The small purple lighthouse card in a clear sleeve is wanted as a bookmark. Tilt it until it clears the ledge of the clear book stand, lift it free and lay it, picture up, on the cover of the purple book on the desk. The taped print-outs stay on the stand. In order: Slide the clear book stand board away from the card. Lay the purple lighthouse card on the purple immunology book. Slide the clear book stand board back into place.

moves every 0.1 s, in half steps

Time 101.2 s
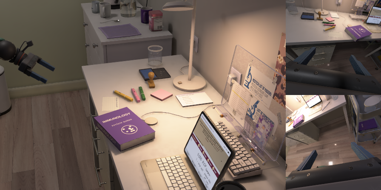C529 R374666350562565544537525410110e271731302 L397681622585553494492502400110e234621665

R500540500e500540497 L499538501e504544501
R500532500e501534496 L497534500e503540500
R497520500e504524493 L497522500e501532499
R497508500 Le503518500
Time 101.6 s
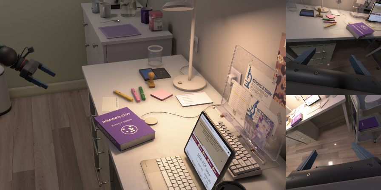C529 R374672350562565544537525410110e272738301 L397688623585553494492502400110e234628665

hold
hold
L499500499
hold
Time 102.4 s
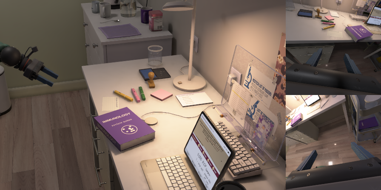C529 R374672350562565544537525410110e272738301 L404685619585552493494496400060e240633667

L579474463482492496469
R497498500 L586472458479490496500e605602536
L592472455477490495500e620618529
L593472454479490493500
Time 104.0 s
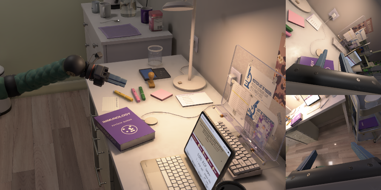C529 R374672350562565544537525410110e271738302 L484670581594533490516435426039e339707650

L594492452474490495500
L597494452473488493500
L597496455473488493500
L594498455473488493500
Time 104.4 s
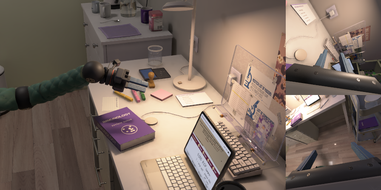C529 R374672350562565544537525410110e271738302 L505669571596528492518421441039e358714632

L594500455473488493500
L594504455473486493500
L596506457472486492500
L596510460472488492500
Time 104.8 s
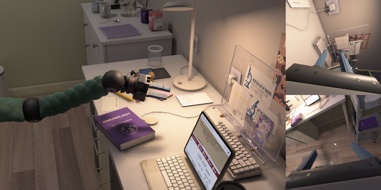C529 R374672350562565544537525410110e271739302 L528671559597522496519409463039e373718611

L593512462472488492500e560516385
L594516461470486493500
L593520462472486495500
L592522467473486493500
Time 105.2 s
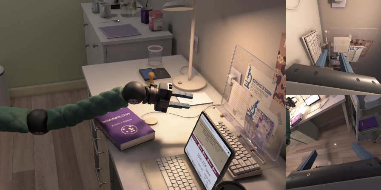C529 R374672350562565544537525410110e272738301 L547674551598518500518403482039e385719588

L585526471474488492500
L503504508500500500500
L506500497
R499498501 L500496500
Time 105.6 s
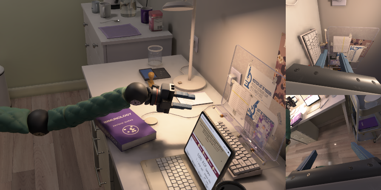C529 R374672349562565544537525410110e271738301 L549674550598518500517403484039e387718585

hold
L497496506
R499494501 L497496503
R499484501e501486499 L497486503e503488491
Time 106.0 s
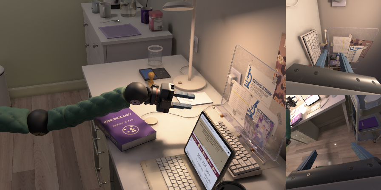C529 R374672350562565544537525411110e272738301 L549674551598518500517403484039e386719586

R499468501e500468500 L497468503e503470491
R497452503e499454499 L497450503e504454490
R496444501e501448496 L497444503e506448491
R499446501e503448494 L499446501e506450491
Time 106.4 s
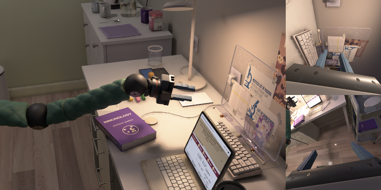C529 R374662350562565544537525410110e272730301 L549664551598518500517403484039e386711586

R499450501e501450496 L499450501e506452491
R499460501e499460501 L499462501e503460491
R499472501e497472506 L499474501e501468490
hold
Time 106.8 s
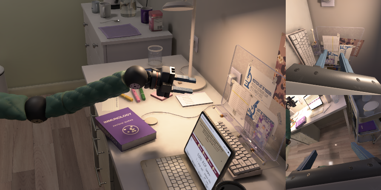C529 R374655350562565544537525410110e272721301 L549657551598518500517403484039e386702586

hold
hold
hold
hold
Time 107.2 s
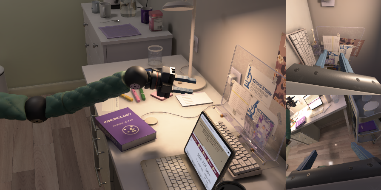C529 R374655350562565544537525410110e272721301 L549657551598518500517403484039e386702586

L506512497496498501500
L517530491494498503500
L524542487494496509500
L527544487492496514500
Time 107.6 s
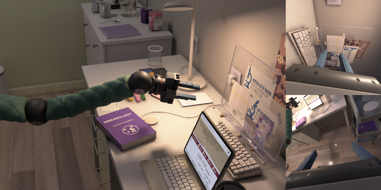C529 R374655350562565544537525410110e271721301 L552663549598521502521403487039e388702582

L530544487490494518500
L532546490490494521500
L539550485489492517500
L547556487486490509500
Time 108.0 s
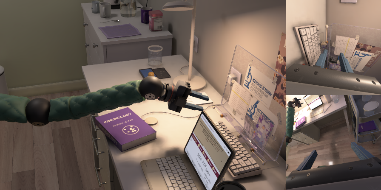C529 R374655350562565544537525410110e272721301 L560674546594534504534406496039e392697572

L551556488487488499500
L551546494490490490500
L548534497494494483500
L547522501498498482500
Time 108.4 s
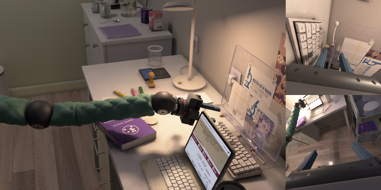C529 R374655350562565544537525410110e272721301 L572685544595529507529404505039e396692560

L537512502500498483500
L531506503500498483500
L521502504500500486500
R497496503 L516498504503500489500
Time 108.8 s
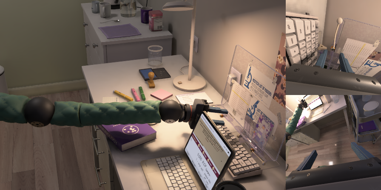C529 R374655350562565544537525410110e272721301 L581688545598517508517401505039e400683551

L507496510503500491500
L497496500500500494500e512418442
L487498496499502499500e511428452
Le507464473
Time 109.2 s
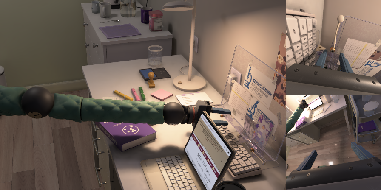C529 R374655350562565544537525410110e271721301 L583688544599513507513401504039e402666540

L482500502
hold
hold
L483500506
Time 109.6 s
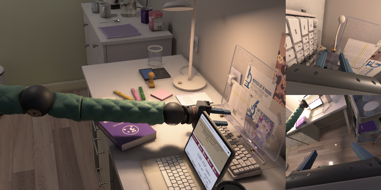C529 R374655350562565544537525410110e272721301 L583688544599514507514401504039e403664539

L482500510501498499461e496564521
Le495564523
hold
hold
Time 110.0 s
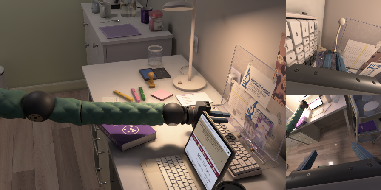C529 R374655350562565544537525410110e271721301 L583689545599513508513401504014e402672542

hold
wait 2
L483496506
L483496509
L483496511500502500500e501510504
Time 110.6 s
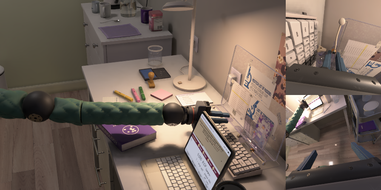C529 R374655350562565544537525410110e271721302 L583689545599513508513401504015e402672543

L483496514
L482496516500502500500
L482496519500504500500
R497496503 L482496521
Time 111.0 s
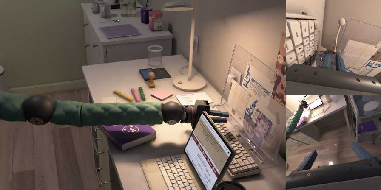C529 R374655350562565544537525411110e272721301 L582689546599513505513401504015e401678546

L482496521500502500500
L485496519500502500500
L487496519
L489496520500502500500
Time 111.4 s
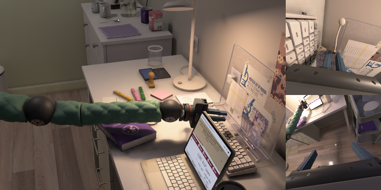C529 R374655350562565544537525410110e272721301 L581689548599514503513401503015e400682551

L487496521
L487496521500500500500
L489498520500500500500
L490498518500502500500
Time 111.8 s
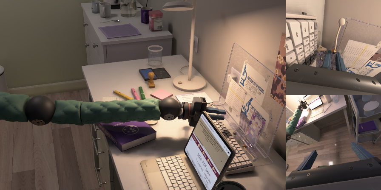C529 R374655350562565544537525410110e272721301 L580689551599514500514401503015e399684555

L490498518
L490498521500500500500
L489498520500500500500
L490498521500502500500
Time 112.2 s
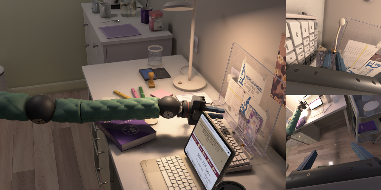C529 R374655350562565544537525410110e272721301 L580689553599514498514401503015e399684558

L490498518
L490498518500500500500
L490498518500500500500
L490498518500502500500
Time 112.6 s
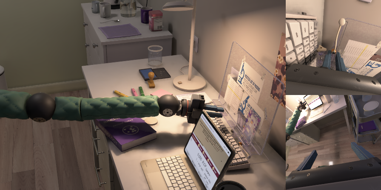C529 R374655350562565544537525410110e272721301 L580689555599514496514401503015e398684561

L490498518
L490498516
L490498513
hold
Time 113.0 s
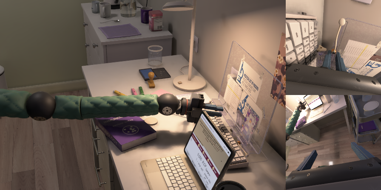C529 R374655350562565544537525410110e272721301 L579689556599513495514401502015e398684563

hold
L490498510500500500500
Le505492480
hold
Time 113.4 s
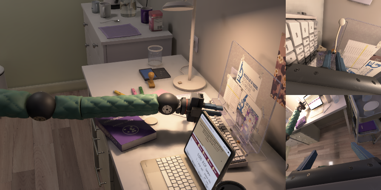C529 R374655350562565544537525410110e272721301 L579689557599513495513401502015e398684563

hold
hold
L492498506
L492498509
L490498513499500501500
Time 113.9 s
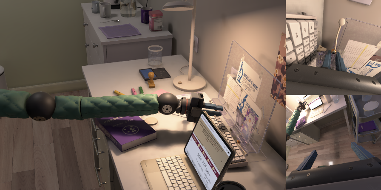C529 R374655350562565544537525410110e272721301 L579689557599513494514401502015e398684562

L490496516499502501500
L489496520500502500500
L490496521500500500500
L490496521500500500500
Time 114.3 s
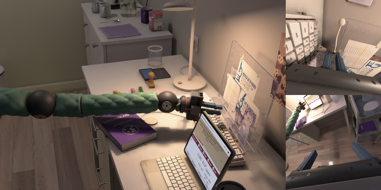C529 R374655350562565544537525410110e272721301 L579689559599513492514401502015e398683565

L489496520500500500500
L489496520500500500500
L489496520500500500500
L489496520500500500500
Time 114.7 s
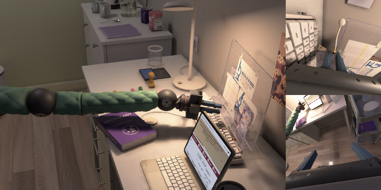C529 R374655350562565544537525410110e272721301 L579689562599513490514401502015e398682567

L487496521500502500500
L487496521
L487496521500500500500
L487496521500500500500
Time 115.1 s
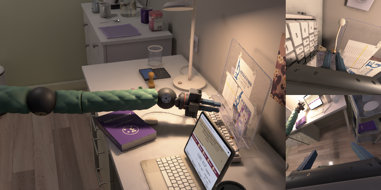C529 R374655350562565544537525410110e272721301 L579689564598513487514401501015e397681568

L487496521500500500500
L487496521500500500500
L486496520500500500500
L486496520500500500500
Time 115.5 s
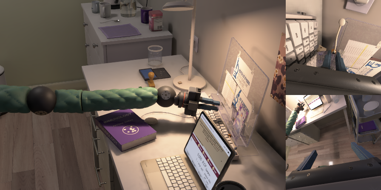C529 R374655350562565544537525410110e272721301 L578689567598513486513401501015e397681569

L486496520500502500500
L486496520
L485496519500500500500
L485496519500502500500
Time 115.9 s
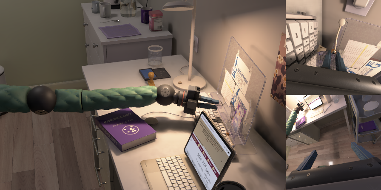C529 R374655350562565544537525410110e272721301 L578689570598513484513401501015e397681570

L485496519
L485496519500502500500
L483496520
L483496520499502501500
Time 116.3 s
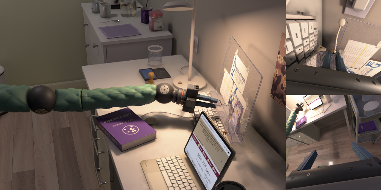C529 R374655350562565544537525410110e272721301 L577689572597513482513401501015e397681571

L485496519
L486496520500502500500
L485496521
L483496520500500500500
